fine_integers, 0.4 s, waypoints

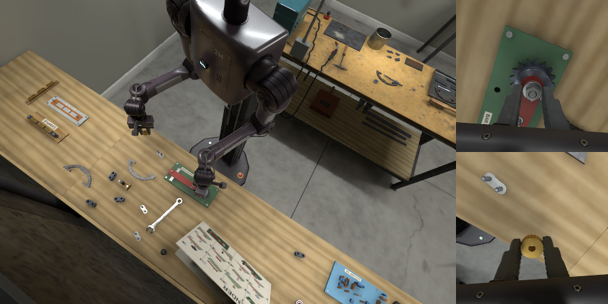R 376 -204 918, 0 0 -100, 79 -61 0, 26. L 339 211 884, 0 0 -100, 85 52 0, 25. Base. Camera 538 428 1967, -36 -24 -90, -74 67 11
37573,-20358,91825,28167,13872,52,2630,33882,21100,88360,-15356,-27390,44,2476,0,0,0

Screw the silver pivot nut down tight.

37550,-20327,91855,28164,13870,53,1628,33880,21138,88404,-15261,-27444,80,776,-7,-10,-1
